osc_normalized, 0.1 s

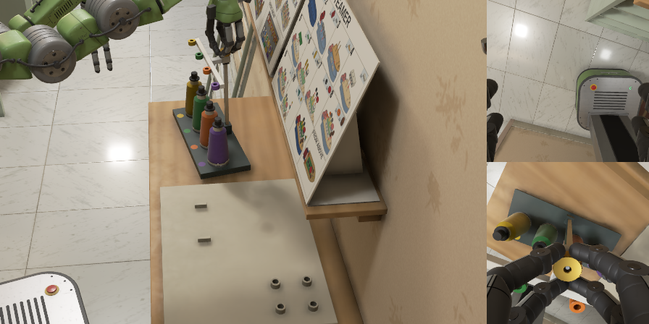R 693 -61 286, 1 0 -100, 34 -94 0, 3, tips 19 -9 147, 18 9 147, -18 8 147, -18 -7 147. L 427 310 127, 0 0 -100, 0 -100 0, 126, tips 18 74 147, 18 -74 147, -18 -74 147, -18 74 147. Base. Camera 123 -1537 1144, 31 73 -61, 92 -38 1

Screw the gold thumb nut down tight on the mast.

[-0.003, 0.000, -0.004, 0.007, 0.005, -0.026, 0.97, 0.000, 0.000, 0.000, 0.000, 0.000, 0.000, 0.000, 0.000, 0.000, 0.000, 0.000, 0.000, 0.000, 0.000, 0.000, 0.000, 0.000, 0.000, -1.00, 0.000, 0.000, 0.000, 0.000, 0.000, 0.000, 0.000, 0.000, 0.000, 0.000, 0.000, 0.000, 0.000, 0.000, 0.000]
